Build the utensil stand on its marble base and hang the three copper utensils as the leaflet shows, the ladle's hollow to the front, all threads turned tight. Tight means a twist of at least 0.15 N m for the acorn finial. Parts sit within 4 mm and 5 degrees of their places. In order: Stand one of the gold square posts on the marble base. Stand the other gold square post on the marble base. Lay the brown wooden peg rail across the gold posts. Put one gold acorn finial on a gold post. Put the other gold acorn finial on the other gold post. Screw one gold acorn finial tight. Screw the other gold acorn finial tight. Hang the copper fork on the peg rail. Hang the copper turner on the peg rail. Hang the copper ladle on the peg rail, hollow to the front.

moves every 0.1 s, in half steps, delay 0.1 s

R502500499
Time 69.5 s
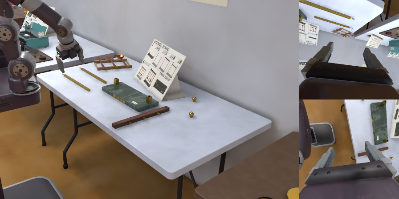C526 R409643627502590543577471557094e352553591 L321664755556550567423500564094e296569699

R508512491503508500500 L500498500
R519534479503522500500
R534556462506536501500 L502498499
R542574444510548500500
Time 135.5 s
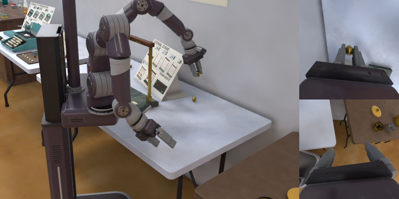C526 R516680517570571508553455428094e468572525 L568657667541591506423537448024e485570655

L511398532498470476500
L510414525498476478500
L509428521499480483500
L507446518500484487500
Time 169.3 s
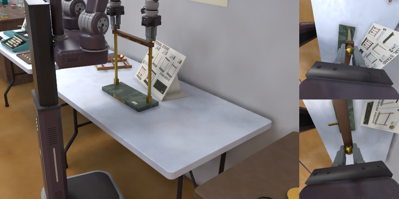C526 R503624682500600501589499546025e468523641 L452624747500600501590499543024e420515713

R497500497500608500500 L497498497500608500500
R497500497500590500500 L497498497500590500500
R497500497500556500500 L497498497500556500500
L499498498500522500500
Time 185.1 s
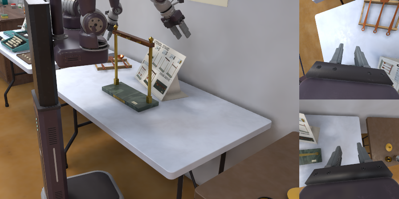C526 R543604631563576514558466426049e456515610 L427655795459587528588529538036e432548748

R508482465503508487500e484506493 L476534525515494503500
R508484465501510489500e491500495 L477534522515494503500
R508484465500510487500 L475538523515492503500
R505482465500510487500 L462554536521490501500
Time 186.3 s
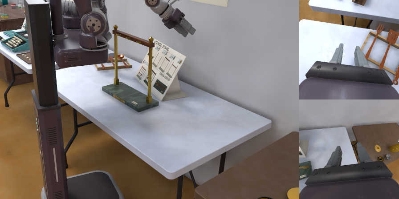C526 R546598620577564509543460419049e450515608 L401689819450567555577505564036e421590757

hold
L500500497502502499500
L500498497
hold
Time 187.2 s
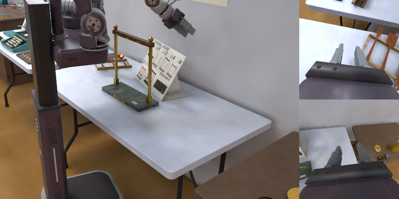C526 R546598620577564508542460419049e450515608 L400691820451566557577502564036e420591757

B479525471
R488494502 B473533462
B467540453
B463545447
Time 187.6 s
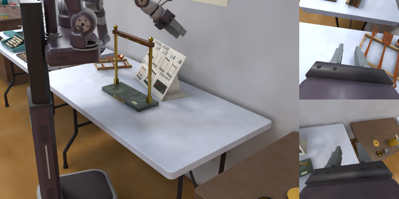C526 R529598613577564501535460415049e429515612 L403690827456566561582502557036e416591763

B459550443
B458552440
B457554438
B457554438
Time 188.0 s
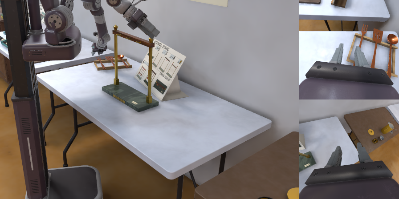C526 R498598606576564488520460411049e399515622 L410691838467566568591502542036e413591773

B459550442
B462547446
B466541452
B471535459
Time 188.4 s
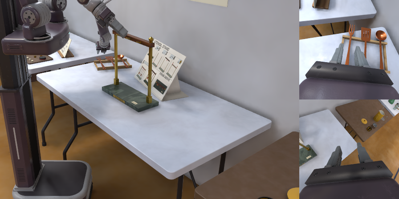C526 R467597605573563476505460409049e374515635 L419691848479566572596502526036e411591783

B478526469
B484519478
B492510489
hold
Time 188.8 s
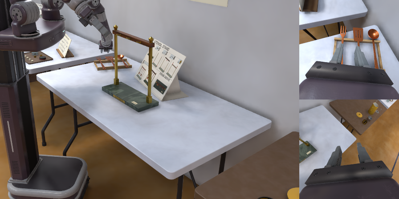C526 R452597606571563469497460409049e363515643 L424691852485566574598502518036e411591787

hold
hold
hold
hold
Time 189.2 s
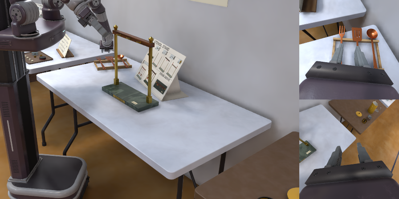C526 R453598605571564470497460409049e364515643 L425691852485566574598502518036e411591787

hold
hold
hold
L497500497
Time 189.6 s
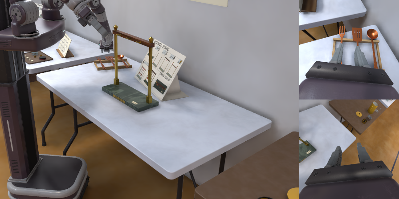C526 R452597606571564469497460409049e363515643 L424691852485566574598502518036e411591787

L487512500502496499500
L476526502502492499500
L468534503500488497500
L470534501500488497500
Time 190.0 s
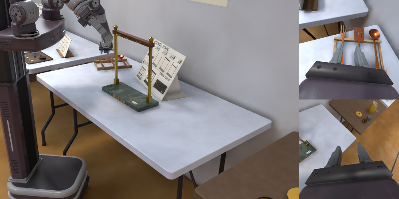C526 R452598606571564470497460409049e363515643 L421695852483566573598501522036e410596788

L474528500502490499500
L479522499502494499500
L487512500
L494504499502498499500
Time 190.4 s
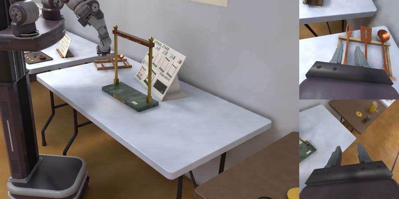C526 R452598606571564470497460409049e363515643 L416701853479566573596500528036e408601789

L497500500
L499498498
hold
hold
L496520508
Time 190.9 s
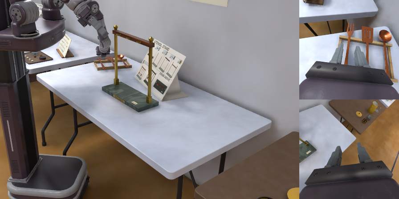C526 R452598606571564470497460409049e363515643 L416701853478565573596499529036e408602789

L494542518
L492552519499502498500
L494548518
L494538515
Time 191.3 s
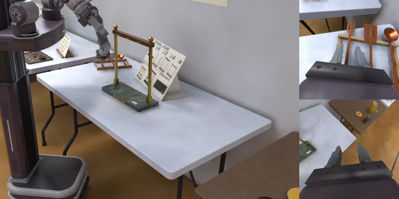C526 R452598606571564470497460409049e363515643 L415711857479566572596499528036e406613790

L495526509
L497512505
hold
L499498498
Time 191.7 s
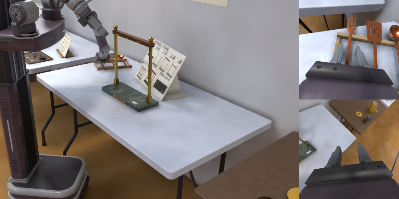C526 R452598606571564470497460409049e363515643 L415715859479566573596499528036e405617790

L499498498500500500464
L499498498
hold
hold
hold
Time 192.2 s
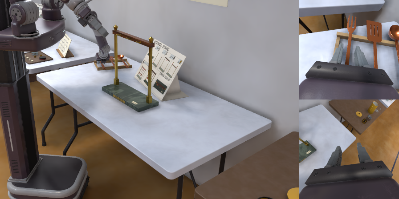C526 R452598606571564470497460409049e363515643 L414715859479566573596499528036e405617790

hold
hold
hold
L499494498
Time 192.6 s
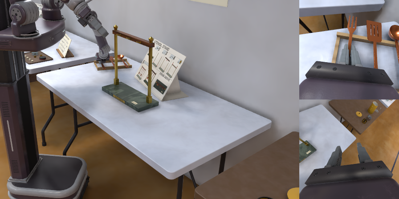C526 R452598606571564470497460409049e363515643 L414715859479566573596499528009e405617790

L499478498
L499458498
L497442500
L497436500
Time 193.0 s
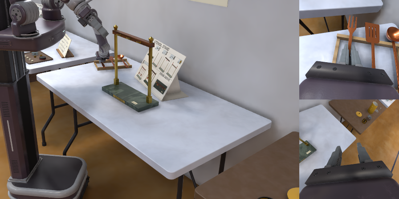C526 R452598606571564469497460409049e364515643 L415710859480566573596499528009e405609791

L497444500
L496458498
L497472497
L499486498
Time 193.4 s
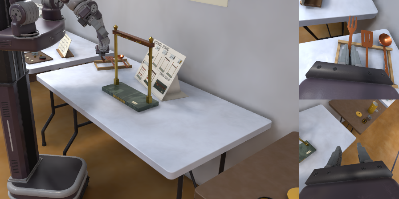C526 R452598606571564469497460409049e364515643 L414700859480566573596499528009e406600792

L499494498
hold
hold
hold
L497490468493492498500
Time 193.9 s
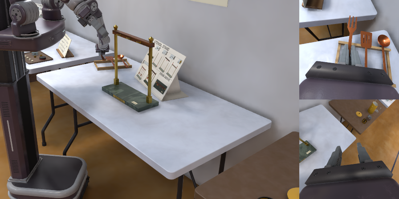C526 R452598606571564469497460409049e363515643 L414699859479566573596499528009e406600792

L495484434485486497500
L492476403476480496500
L491472385472476497500
L491470373468474495500
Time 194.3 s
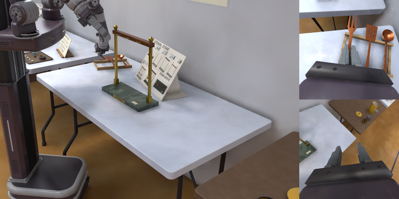C526 R452598606571564469497460409049e364515643 L414695841474576559592501540009e410587787

L490470368468474495500
L490470368468474495500
L489470367468474493500
L489470367470476491500
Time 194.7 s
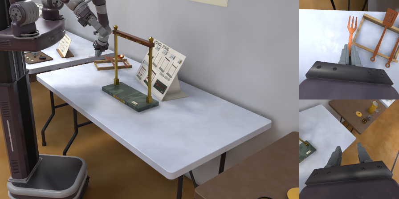C526 R452598605571564469497460409049e364515643 L413690817470587539585506553009e414576782

L489468367470476491500
L489470367471476490500
L489472367473476489500
L489476367475476489500
